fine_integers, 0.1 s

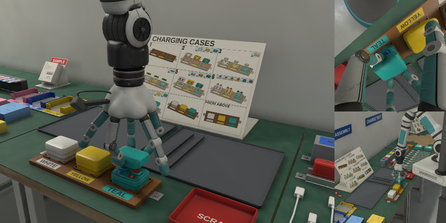R 409 79 78, 0 0 -100, 92 38 0, 56, tips 0 -35 147, 102 -33 138, 21 30 146, -21 29 147, -102 -33 138. Base. Camera 136 -395 370, 58 74 -35, 79 -61 2
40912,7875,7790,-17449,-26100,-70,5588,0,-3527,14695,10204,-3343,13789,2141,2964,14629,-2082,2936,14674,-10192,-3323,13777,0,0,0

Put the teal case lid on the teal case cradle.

40368,7175,7468,-17633,-25993,36,4120,0,-3150,14566,10248,-3348,13767,2008,2733,14564,-1895,2575,14574,-10219,-3318,13764,10,15,2
